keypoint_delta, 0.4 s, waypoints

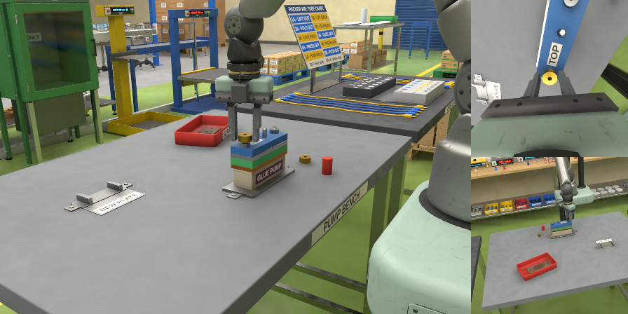R 16 258 899, 0 100 0, 96 0 -27, 37. Base. Camera 383, 0 32 95, 100 1 0

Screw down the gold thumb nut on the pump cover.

R500500501536501482466501517 B500500500
